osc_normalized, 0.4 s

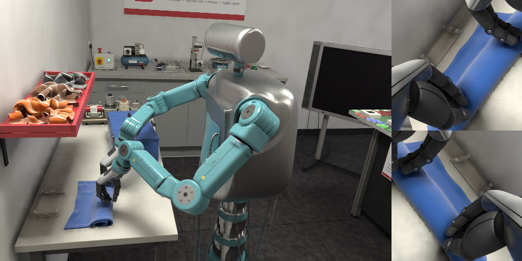R 484 -94 57, -14 -3 -99, 97 22 -14, 4, tips 15 38 124, 21 56 125, 4 57 125. L 490 46 57, -14 4 -99, -96 23 14, 4, tips 15 -37 124, 21 -56 125, 5 -57 126. Base. Camera 441 1133 768, -21 -91 -37, -98 20 6

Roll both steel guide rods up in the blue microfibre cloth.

[0.048, -0.003, 0.025, 0.000, 0.000, 0.000, 0.91, 0.000, 0.000, 0.000, 0.000, 0.000, 0.000, 0.000, 0.000, 0.000, 0.048, -0.002, 0.020, 0.000, 0.000, 0.000, 0.90, 0.000, 0.000, 0.000, 0.000, 0.000, 0.000, 0.000, 0.000, 0.000, 0.000, 0.000, 0.000]
